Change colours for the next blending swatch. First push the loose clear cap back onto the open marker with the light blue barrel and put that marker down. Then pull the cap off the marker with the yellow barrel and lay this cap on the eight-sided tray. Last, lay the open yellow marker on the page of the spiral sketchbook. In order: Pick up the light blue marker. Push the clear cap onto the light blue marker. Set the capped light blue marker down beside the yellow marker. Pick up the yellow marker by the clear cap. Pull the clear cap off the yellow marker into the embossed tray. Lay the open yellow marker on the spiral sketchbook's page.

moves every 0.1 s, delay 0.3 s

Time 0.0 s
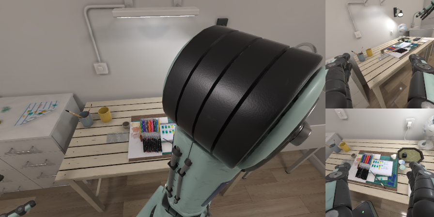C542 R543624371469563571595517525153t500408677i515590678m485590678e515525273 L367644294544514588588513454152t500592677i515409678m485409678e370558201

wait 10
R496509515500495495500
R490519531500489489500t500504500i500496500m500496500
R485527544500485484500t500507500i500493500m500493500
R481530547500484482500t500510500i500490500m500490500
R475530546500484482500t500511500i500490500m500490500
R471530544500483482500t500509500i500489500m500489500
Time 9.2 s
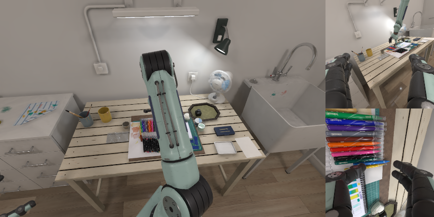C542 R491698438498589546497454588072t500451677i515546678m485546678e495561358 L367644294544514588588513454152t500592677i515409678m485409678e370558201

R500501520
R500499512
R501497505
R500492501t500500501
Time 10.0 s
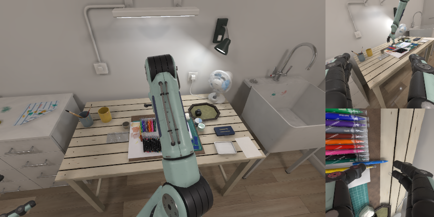C542 R491697449498588547497453588073t500451677i515546678m485546678e498566362 L367644294544514588588513454152t500592677i515409678m485409678e370558201

hold
hold
R500500501499503500500i500500499m500500499
R499500503496514503500t500504495i500497494m500497494
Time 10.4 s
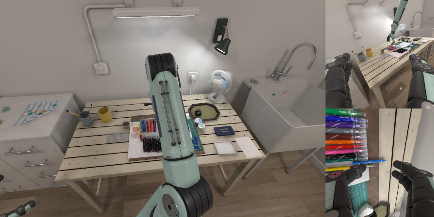C542 R491695449498588547497453588072t500452677i515546678m485546678e499564361 L367644294544514588588513454152t500592677i515409678m485409678e370558201

R499501505493528507500t500507489i500493489m500493489
R498505507490538509500t500510485i500491485m500491485
R499509508489542510500t500510486i500490487m500490487
R498512508489543510500t500509492i500490492m500490492
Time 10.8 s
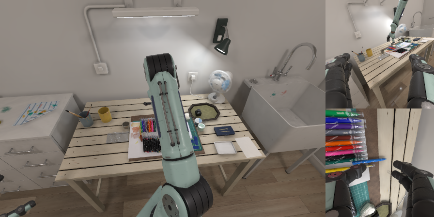C542 R491694450500589545505455589070t500453676i515545677m485545677e496565361 L367644294544514588588513454152t500592677i515409678m485409678e370558201

R500512508489544510500t500506496i500490496m500490496
R500512509488544510500i500494499m500494499
R501512509488544510500t500502500i500495500m500495500
R501513508488544511500t500505500i500496500m500496500
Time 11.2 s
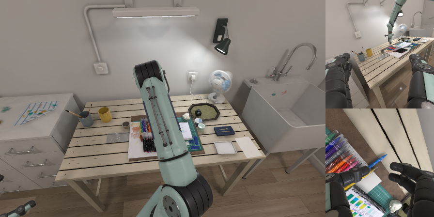C542 R491698452509596528560472575045t500465660i515533661m485533661e487574364 L367644294544514589588513454152t500592677i515409678m485409678e370558201

R501512507490541510500t500507500
R500508504493525507500t500505499i500498499m500498499
R500503501497509503500t500499500i500499500m500499500
Rt500501500
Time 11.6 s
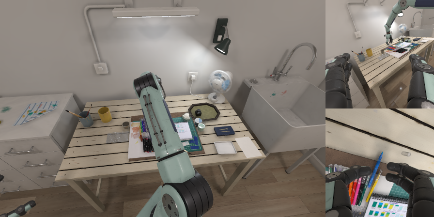C542 R491703455505600506596493526033t500470659i515525660m485525660e486592372 L367644294544514589588513454152t500592677i515409678m485409678e370558201

Rt500502499i500497499m500497499
Rt500508497i500493498m500493498
R499503502499501500500t500501500i500499500m500499500
R497508505498502500500i500502501m500502501
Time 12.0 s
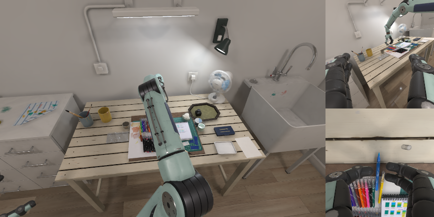C542 R491705456500600500600500503028t500473658i515523660m485523660e489599376 L367644294544514588588513454152t500592677i515409678m485409678e370558201

R497513506497502500500
R498513504498502500500t500499501
R499510502499501500500
R500507501
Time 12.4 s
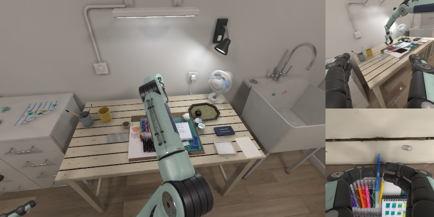C542 R490706457500600498600500502022t500477657i515521659m485521659e489602377 L367644294544514588588513454152t500592677i515409678m485409678e370558201

R500505500
hold
hold
hold
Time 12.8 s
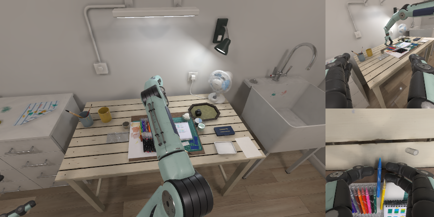C542 R490711459500600496600500500025t500476658i515523660m485523660e490609379 L367644294544514588588513454152t500592677i515409678m485409678e370558201

R500500500
hold
Rt500503500i500498500m500498500
Rt500506500i500495500m500495500
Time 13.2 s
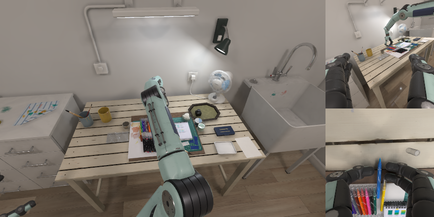C542 R489711458500600496600500500025t500476658i515523660m485523660e490609378 L367644294544514588588513454152t500592677i515409678m485409678e370558201

hold
Rt500504500i500495500m500495500
Rt500503500i500495500m500495500
Ri500495500m500495500
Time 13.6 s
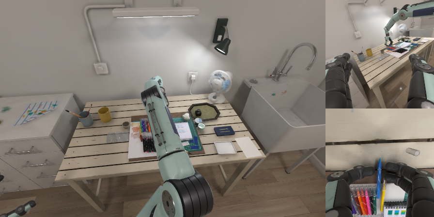C542 R489711458500600496600500500021t500478658i515521660m485521660e490609378 L367644294544514588588513454152t500592677i515409678m485409678e370558201

Rt500503500i500495500m500495500
Rt500503500i500495500m500495500
Rt500504500i500495500m500495500
Rt500499500i500495500m500495500
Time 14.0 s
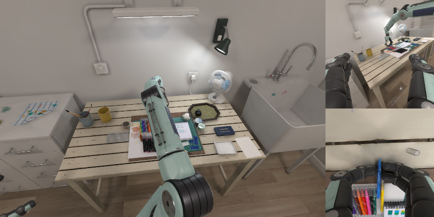C542 R489711458500600496600500500011t500483659i515515660m485515660e490609378 L367644294544514588588513454152t500592677i515409678m485409678e370558201

Rt500500499i500500499m500499499
Rt500502498i500499498m500498498
Rt500506497i500498498m500498498
Rt500507497i500496498m500496498
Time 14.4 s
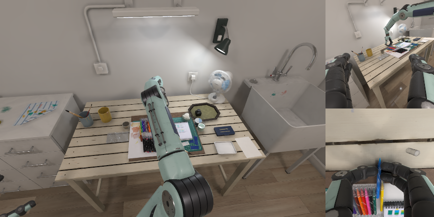C542 R489711458500600496600500500004t500485659i515511661m485512661e490609378 L367644294544514588588513454152t500592677i515409678m485409678e370558201

Rt500504498i500497499m500497499
Rt500502499i500498499m500498499
hold
hold
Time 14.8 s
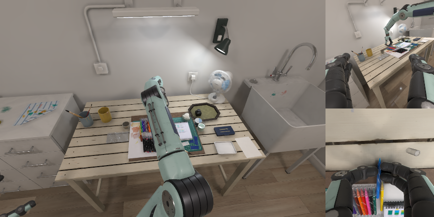C542 R489711458500600496600500500003t500485658i515510659m485511660e490609378 L367644294544514588588513454152t500592677i515409678m485409678e370558201

hold
hold
hold
hold
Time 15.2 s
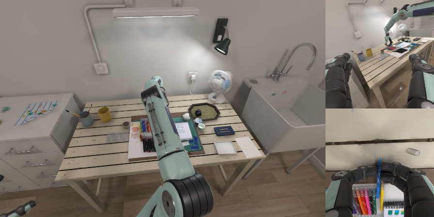C542 R489711458500600496600500500003t500485658i515510659m485511660e490609378 L367644294544514588588513454152t500592677i515409678m485409678e370558201

hold
hold
hold
hold
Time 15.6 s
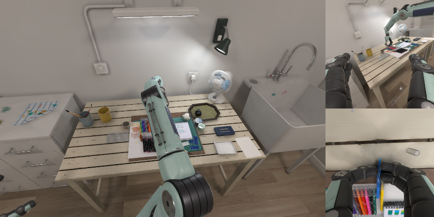C542 R489711458500600496600500500003t500485658i515510659m485511660e490609378 L367644294544514588588513454152t500592677i515409678m485409678e370558201

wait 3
R500493500 L513502512493499496500t500499500i500501500m500501500
R500484500 L527505525486499491500t500495500i500505500m500505500
R500470499 L539506536481499488500t500492500i500508500m500508500
R499462495500499501500 L542508538479498487500t500490500i500510500m500510500
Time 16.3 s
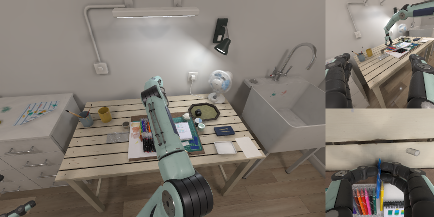C542 R489711458500600496600500500003t500485658i515510659m485511660e490609378 L367644294544514588588513454152t500592677i515409678m485409678e370558201

R491465483499497504500t500504499i500497499m500497499 L540507536480497487500t500490500i500510500m500510500
R485474471498495507500t500504498m500496498 L536507533481498489500t500491500i500511500m500511500
R480480462498494509500i500496498 L535507533481498489500t500493500i500511500m500511500
R477482455498493511500t500505497 L539507537479498488500t500494500i500511500m500511500
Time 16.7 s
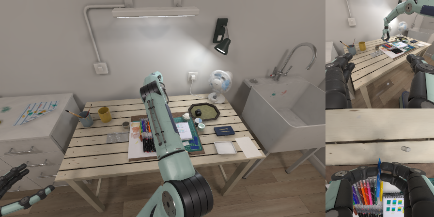C542 R489701458499600497600501501003t500485658i515510659m485511660e490600376 L381647306546528584589488455144t500584677i515418678m485418678e378552211

R475483450497492512500i500495498m500495498 L543508540478498487500t500494500i500511500m500511500e529495541
R473483449497491513500 L544508542478497486500t500494500i500511500m500511500e530498545
R473484449497491513500t500506497 L544509542477497486500t500493500i500511500m500511500
R473483448497491512500 L543509541477497486500t500492500i500511500m500511500
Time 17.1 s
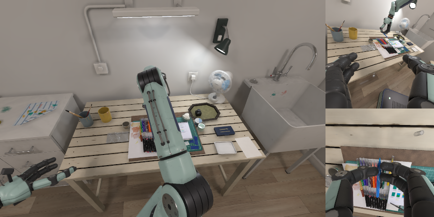C542 R481691443487599495599513509003t500485659i515510660m485511660e490580369 L397651321551542575585461465121t500574677i515431678m485431678e387548224

R474484449497491512500 L543509541478497486500t500491500i500511500m500511500
R473483450497491513500 L543509542478497486500t500491499i500512497m500512497
R474484451497491513500 L543509542478497486500t500491499i500512492m500512492
R476485453497492512500 L544510542478497486500t500491499i500512487m500512487e531527548
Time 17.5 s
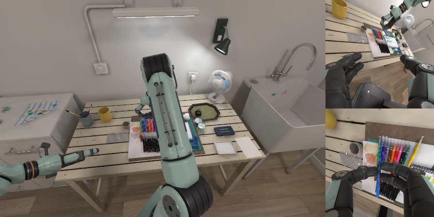C542 R469684421471595489593531520002t500485659i515510660m485511660e496563359 L416655338559554561575436484100t500566677i515444678m485444678e399549243

R479487459498493511500 L542512539480498487500t500491500i500510485m500510485e529531545
R482489467498494509500 L541515534484498489500t500490497i500510489m500510489
R486492474498495507500 L536517527490498493500t500489492i500510494m500510494
R489494480498496505500t500505497m500496498 L529517519t500489487i500510498m500510498
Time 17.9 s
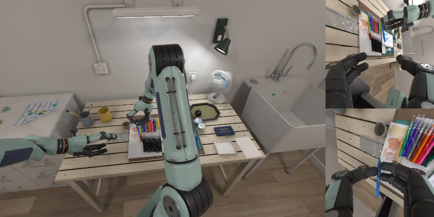C542 R458678401456588483583547530002t500486659i515510660m485511660e503553352 L434659354568558544561421510074t500555676i515459671m485459671e411558263

R493495487t500504498i500496498 L522516513499499499500t500489485i500506499m500506499
R497498494499499502500 L517513508t500490490i500505500m500505500
L511509505t500491495m500502500
L505504503t500493498
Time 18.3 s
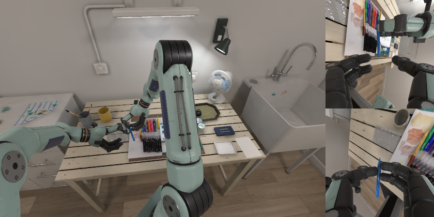C542 R451674389449583478575556535002t500486659i515510660m485511660e507550349 L450666366574558535552418525048t500542669i515471660m485471660e420570276

Lt500494500
Lt500496500
Lt500497500
hold
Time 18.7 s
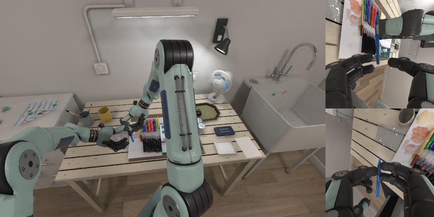C542 R450673387447582477574558535002t500485659i515510660m485511660e508549349 L455670368574558535552418525032t500530659i515476660m485476660e422573278

hold
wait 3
L504507502502501501500
L509514505504502502500
L511515506
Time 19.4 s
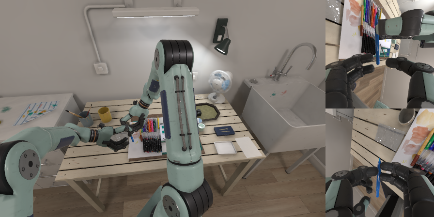C542 R450673387447582477574558535002t500485659i515510660m485511660e508550349 L455670369574558535552418525027t500526658i515476660m485476660e423573278

L509510505
L506505502
L502501501
hold
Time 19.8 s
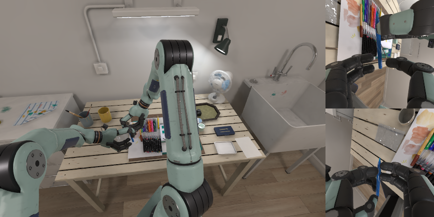C542 R450674387447582477574558535002t500485659i515510660m485511660e508549349 L458674370574557536553418522027t500526658i515476660m485476660e423575280

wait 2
Lt500497500i500504500m500503500
Lt500496500i500505500m500505500
Lt500496500i500505500m500505500
Lt500496500i500505500m500505500
Rm500497499 Lt500497500i500505500m500505500
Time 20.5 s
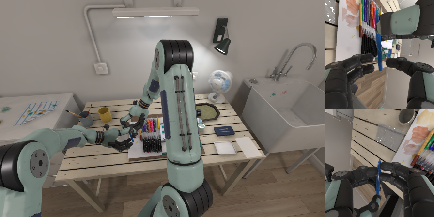C542 R450673387447582477574558535002t500485659i515510660m485511660e508550349 L459675371573558536553418522027t500525658i515477660m485476660e424576281

Lt500497500i500505500m500505500
Lt500497500i500505500m500505500
Lt500496500i500505500m500505500
Lt500496500i500505500m500505500
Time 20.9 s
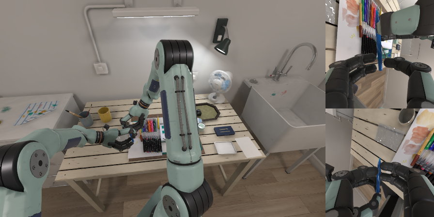C542 R450673387447582477574558535002t500485659i515510660m485511660e508550349 L459675371573558536553418522016t500521659i515483660m485482660e424576281

Lt500496500i500500499m500505500
Lt500498498i500503498m500502499
Lt500492495i500508496m500506496
Rt500505497i500495497 Lt500487491i500513493m500511493
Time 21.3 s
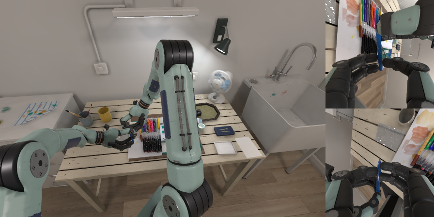C542 R450673387447582477574558535002t500485659i515510660m485511660e508550349 L459675371573558536553418522008t500517659i515487661m485487660e424576281

Rt500504497i500496497 Lt500485491i500513493m500512493
Lt500485491i500514493m500513493
hold
hold
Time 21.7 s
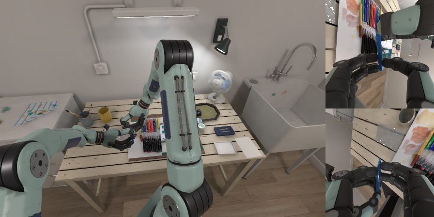C542 R450673387447582477574558535002t500485659i515510660m485510660e508550349 L459675371573558536553418522005t500516658i515489660m485489660e424576281

Rt500502499i500498499m500499500
Rt500500501i500500501m500500501
Rt500499500i500501500m500501500
hold
Rt500498500i500502500m500502500
Rt500498500i500502500m500502500
Rt500495500i500506500m500506500
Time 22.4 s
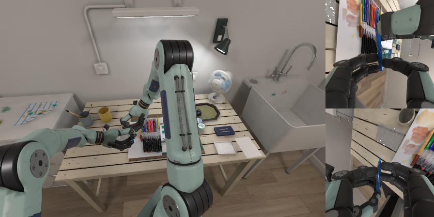C542 R450673387447582477574558535003t500485659i515510660m485511661e508550349 L459675371573558536553418522004t500515658i515489660m485489659e424576281

Rt500492500i500510500m500509500
Rt500490500i500512500m500512500
Rt500494500m500509500
hold
hold
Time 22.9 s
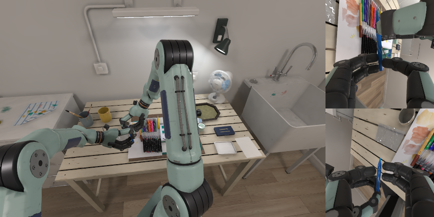C542 R450673387447582477574558535017t500478659i515517660m485518660e508550349 L459675371573557536553418522004t500515658i515489660m485489659e424576281

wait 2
R503495501
R509486504
R516481513503504498500
R523481525506512495500
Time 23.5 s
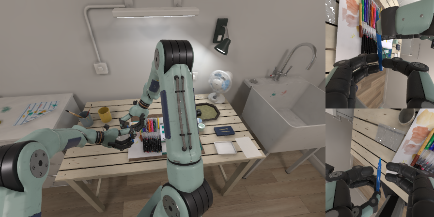C542 R450673387447582477574558535028t500474659i515524660m485525660e508550349 L459675371573558536553418522004t500515658i515489660m485489659e424576281

R527488534510519491500
R527496540513525489500
R525502542514527488500
R524503544514528488500
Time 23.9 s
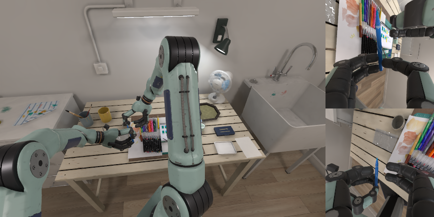C542 R456667393448584484578554532028t500474659i515524660m485525660e512545344 L459675371573557536553418522004t500515658i515489660m485489659e424576281

R524505544515528487500
R524505545515528487500
R525508546511524488500 L498500501506504503500
R526515547504516490500 L496501504516512508500
